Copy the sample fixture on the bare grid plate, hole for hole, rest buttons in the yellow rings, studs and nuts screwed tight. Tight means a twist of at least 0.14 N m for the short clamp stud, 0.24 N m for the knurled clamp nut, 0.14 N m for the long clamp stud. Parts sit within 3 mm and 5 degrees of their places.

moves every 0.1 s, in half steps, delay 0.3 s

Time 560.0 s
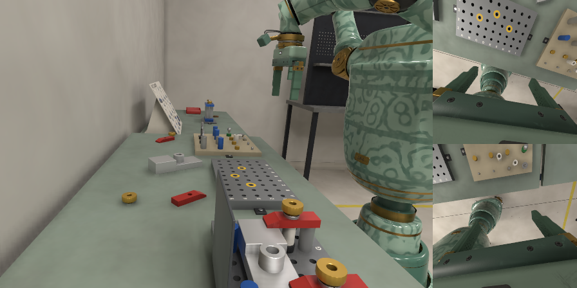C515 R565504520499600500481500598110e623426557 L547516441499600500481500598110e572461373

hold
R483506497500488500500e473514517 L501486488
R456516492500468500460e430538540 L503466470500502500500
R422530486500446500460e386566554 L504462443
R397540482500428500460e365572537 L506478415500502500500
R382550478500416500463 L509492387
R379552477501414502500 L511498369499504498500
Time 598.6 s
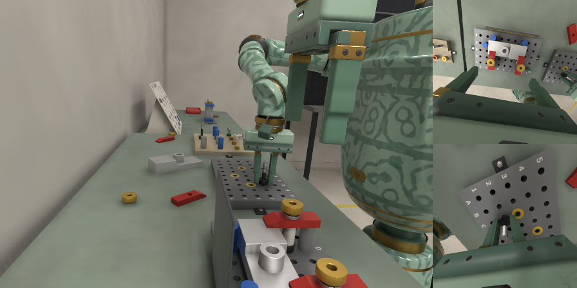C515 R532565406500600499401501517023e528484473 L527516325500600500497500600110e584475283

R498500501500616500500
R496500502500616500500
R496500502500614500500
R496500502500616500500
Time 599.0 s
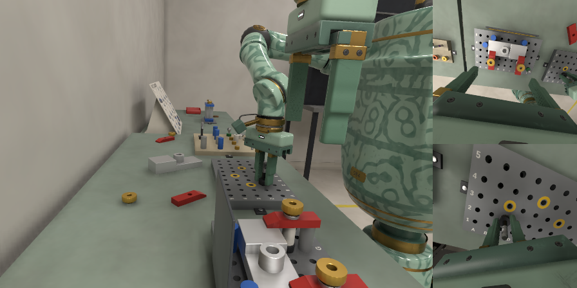C515 R533565406500600499446501584023e528477470 L527516325500600500497500600110e584475283

R497500504500616500500
R495500504501614502500
R495500504503614501500
R495498504503604501510
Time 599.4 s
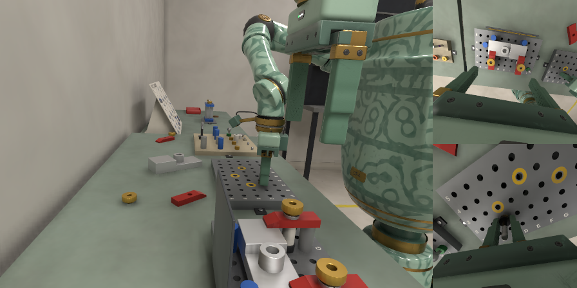C515 R533565405501600498527501596023e530471466 L527516325500600500497500600110e584475283

R495498504501564502500
R497498504501524502500
hold
R503500501502488499500
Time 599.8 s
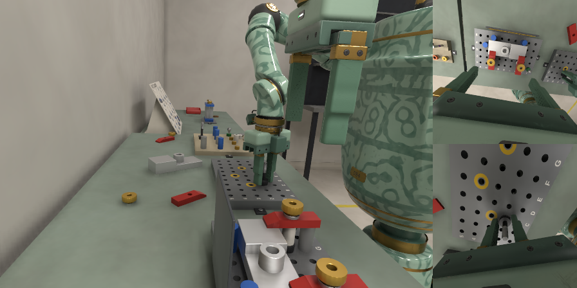C515 R532565405501600499586500551033e532464461 L527516325500600500497500600110e584475283

R502500499500448500500
R500500500500408500500
R503500501500388500500
R502500499500386500500
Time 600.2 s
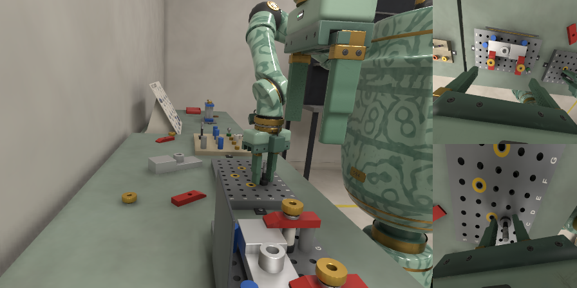C515 R532565406501600499585500553033e533463461 L527516325500600500497500600110e584475283

R502500499500384500500
R500500500500386500500
R500500500500386500500
R502500499500384500500
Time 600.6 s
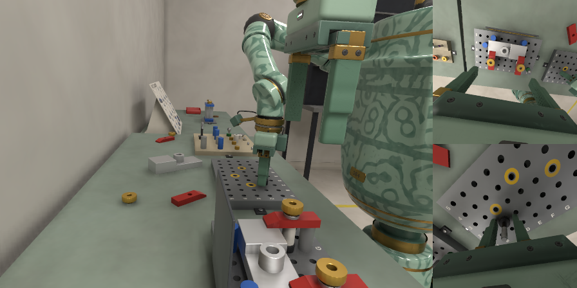C515 R532565406500600499521501598033e530470466 L527516325500600500497500600110e584475283

R502498499500384500500
R503498501500384500500
R501500502500386500500
R502500499500386500500
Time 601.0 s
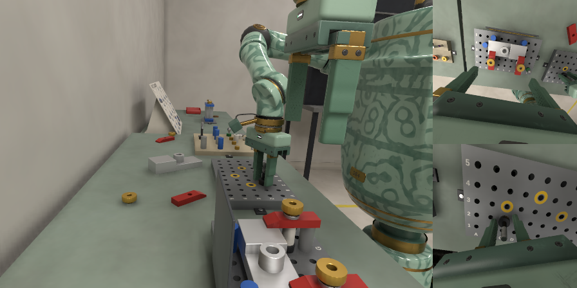C515 R532565406500600499442501581033e529477470 L527516325500600500497500600110e584475283

R501500497500384500500
R502500499500386500500
R501500502498384501500
R501500502498386501500
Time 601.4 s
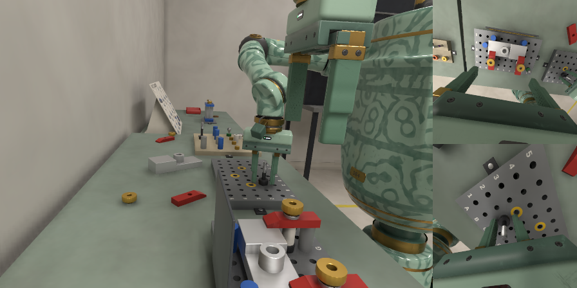C515 R532565406501600499401501512033e528483473 L527516325500600500497500600110e584475283

R502500499500386500500
R502500499501386502500
R502500499500384500500
R500498500498386501500
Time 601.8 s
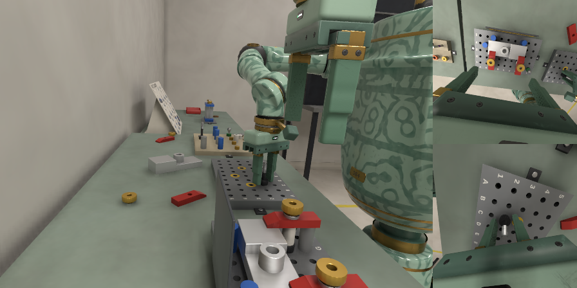C515 R532565406501600498424500435033e528490475 L527516325500600500497500600110e584475283

R500498500498386501500
R502500499500386500500
R502500499500386500500
R502500499498384501500
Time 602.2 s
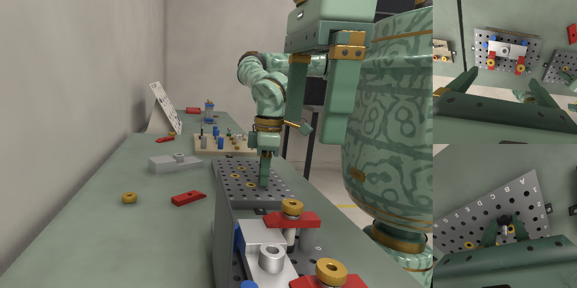C515 R532565406501600499498499400033e528495477 L527516325500600500497500600110e584475283

R501500502498384501500
R501500502501386502500
R502498499501388502500
R502498499500396500500
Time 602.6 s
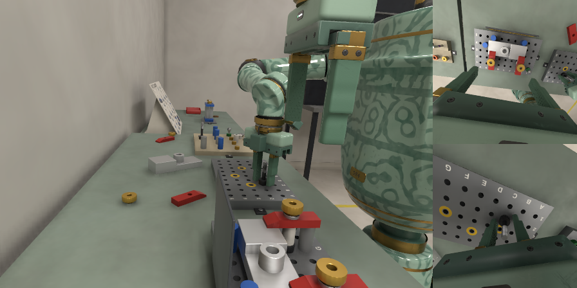C515 R532565406501600499573498432033e529501477 L527516325500600500497500600110e584475283

R502500499500434500500
R500500500
hold
hold
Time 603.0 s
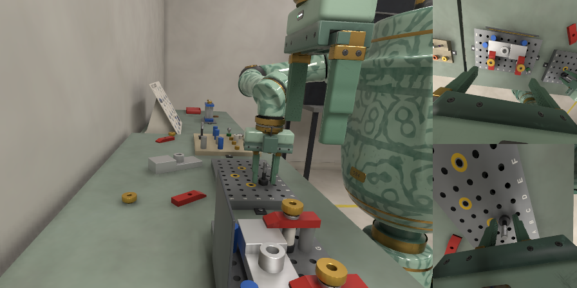C515 R532565406500600499600500501033e530506478 L527516325500600500497500600110e584475283

R501500502500500500467
hold
hold
hold
R500498500500512500500
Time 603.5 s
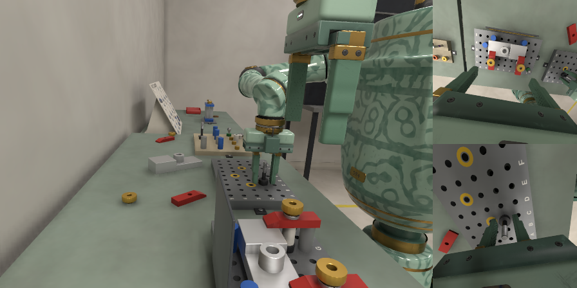C515 R532565406500600499600500505024e530506478 L527516325500600500497500600110e584475283

R500498500500552500500
R500500500500592500500
R501500502500610500500
R501500502500614500500
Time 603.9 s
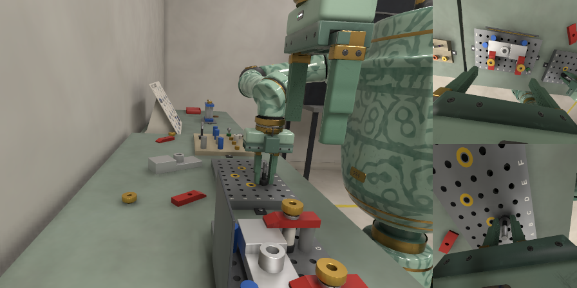C515 R532565406500600499600500502023e530506478 L527516325500600500497500600110e584475283

R501500502500616500500e496480497
R501500502500614500500
R501500502500614500500
R501500502500614500500
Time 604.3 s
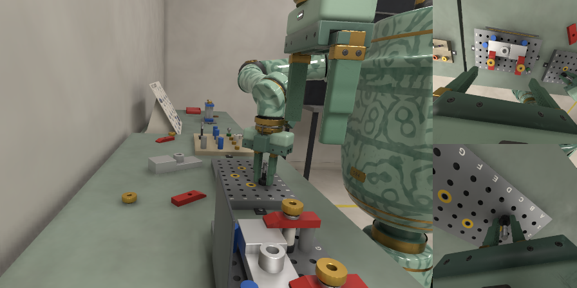C515 R532565406500600499576499435023e529501477 L527516325500600500497500600110e584475283

R501500502500614500500
R501500502500616500500
R500500500500616500500
R500500500500614500500
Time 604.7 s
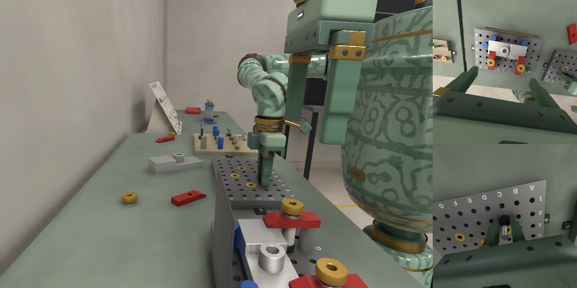C515 R532565406500600499503499400023e528496477 L527516325500600500497500600110e584475283

R500500500500614500500
R500500500500614500500
R500500500500614500500
R500500500500614500500
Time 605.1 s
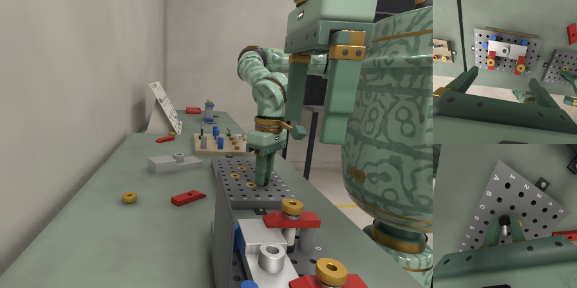C515 R532565406500600499428499431023e528491475 L527516325500600500497500600110e584475283

R500500500500616500500
R498500501500616500500
R498500501500614500500
R498500501500616500500
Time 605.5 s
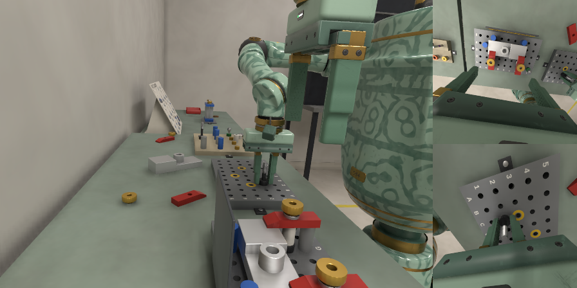C515 R532565406500600499400500507023e528485473 L527516325500600500497500600110e584475283

R498500501500616500500
R496500502500616500500
R496500502500616500500
R496500502500614500500
